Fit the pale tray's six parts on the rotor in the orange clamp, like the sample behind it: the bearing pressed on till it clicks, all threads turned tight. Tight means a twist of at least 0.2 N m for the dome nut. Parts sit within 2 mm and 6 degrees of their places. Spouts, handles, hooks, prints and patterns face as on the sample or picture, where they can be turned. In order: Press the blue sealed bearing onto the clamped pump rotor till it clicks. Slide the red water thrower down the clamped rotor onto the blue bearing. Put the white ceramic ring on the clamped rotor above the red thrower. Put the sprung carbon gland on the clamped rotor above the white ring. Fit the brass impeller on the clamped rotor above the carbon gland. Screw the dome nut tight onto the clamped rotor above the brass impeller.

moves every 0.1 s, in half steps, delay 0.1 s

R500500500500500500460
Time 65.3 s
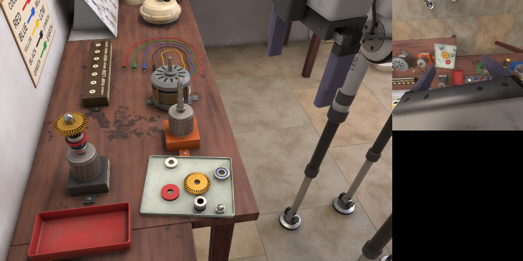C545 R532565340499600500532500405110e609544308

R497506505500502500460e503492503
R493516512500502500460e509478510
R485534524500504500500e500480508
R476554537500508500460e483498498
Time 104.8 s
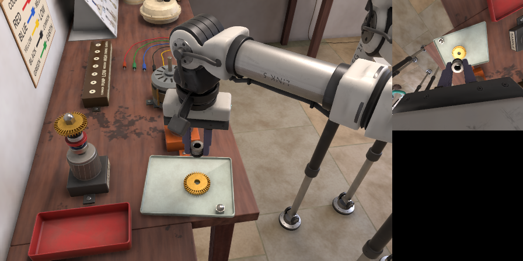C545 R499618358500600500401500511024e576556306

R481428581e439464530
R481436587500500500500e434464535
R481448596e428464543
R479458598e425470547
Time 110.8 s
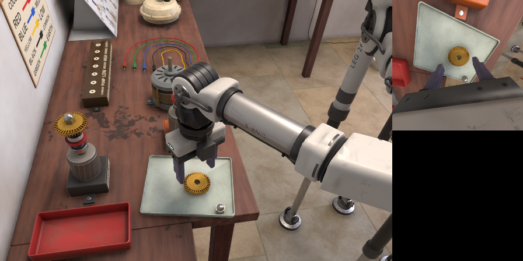C545 R499645361500600500586500552068e571581305

R502516500
R500506500
hold
hold
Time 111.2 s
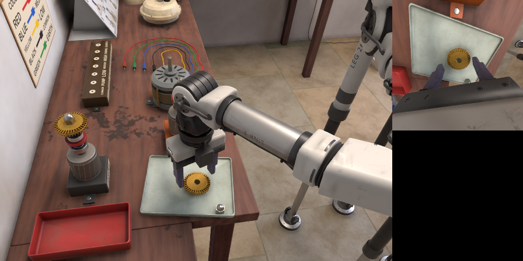C545 R499648361500600500588500548068e571583305

hold
R502508500500504500500
R504516499500510500500
R504524501500512500500
R502526501500510500500
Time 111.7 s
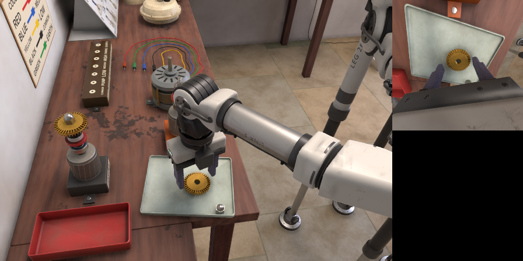C545 R500651361500600500590500544068e571584305

R502522500500506500500
R502514500
R500508500
hold
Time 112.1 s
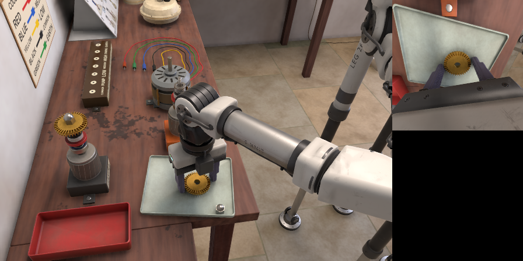C545 R500655361500600500592500540068e572585305

hold
hold
R500498500500500500492
hold
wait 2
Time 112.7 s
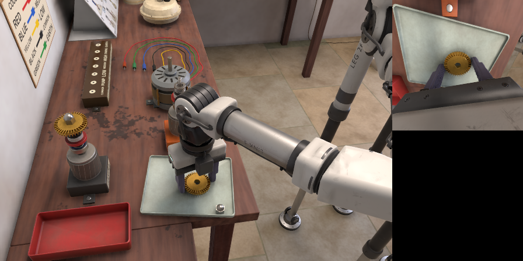C545 R500655361500600500591500540060e571586305

R500500500500500500492
hold
R500500500500500500492
hold
R500496500
R500486500
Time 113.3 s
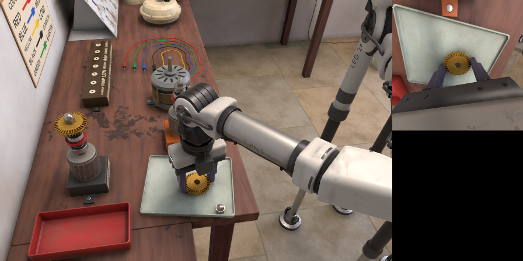C545 R500655361500600500591500540059e571586305

R500466500
R500444500e501482498
R501424504500490500500e498470499
R498414509500470500500e492462500
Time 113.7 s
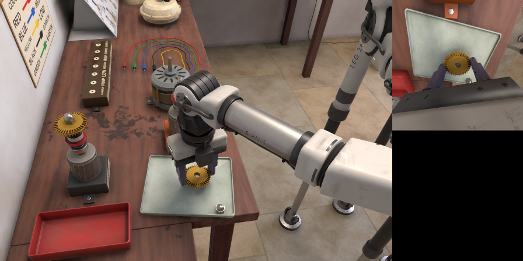C545 R500646361500600500591500541059e572583305

R496410516500444500500
R495410522500420500500
R493412531500406500500
R491416537500400498500
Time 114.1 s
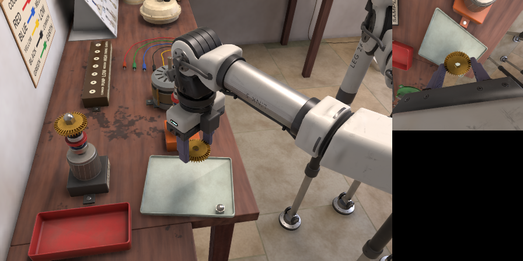C545 R499627365500600500563500577059e569574305

R488420544500398498500
R486424553498398500500
R484430560498398500500e451444529
R483436564500400500500
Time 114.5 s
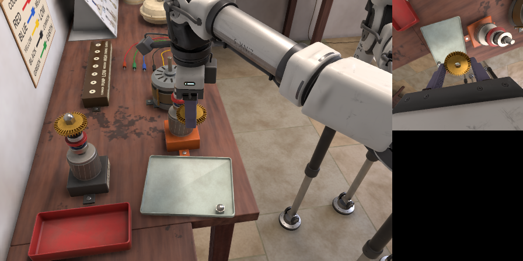C545 R496610375500600499495500600059e561562309

R482446568500400500500
R480456575498398500500
R481474573500398500500
R484492562500398500500
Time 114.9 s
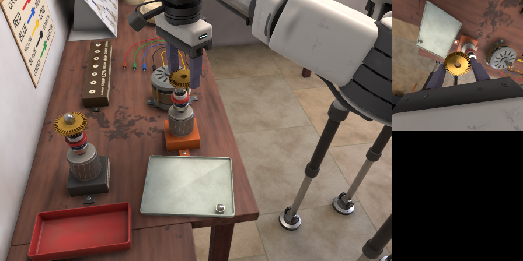C545 R492600391500600499429500570059e550549318

R488508544500410500500e473474532
R492516527500430500500e475510515
R495520514500454500500e482530500
R497518505e489522499
